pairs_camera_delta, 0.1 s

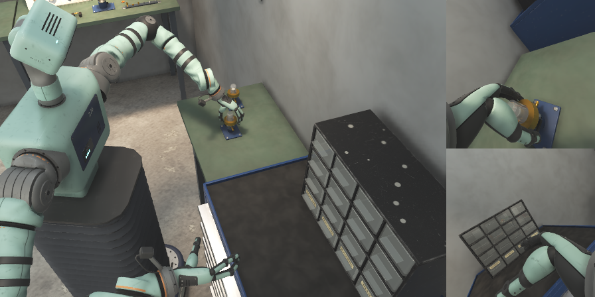R -15 228 848, 46 -49 74, 89 29 -36, 81, tips 13 -10 103, 18 89 104, 3 90 105. L 29 -116 1518, 2 71 71, -98 -12 15, 60, tips 13 -3 105, 20 -75 106, 6 -76 106. Base. Camera 1069, -4 -70 -71

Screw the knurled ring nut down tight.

R: position x=-1 y=+0 z=+0 rotation rx=+0.0 ry=+0.1 rz=+0.0 | L: position x=+2 y=-2 z=+0 rotation rx=-0.9 ry=-14.8 rz=-16.2 grip=-1 thumb thumb_x=+0 thumb_y=+1 thumb_z=+0 index index_x=+1 index_y=-1 index_z=+0 middle middle_x=+0 middle_y=-1 middle_z=+0 | base forward=+0 left=+0 turn_left=+0.0
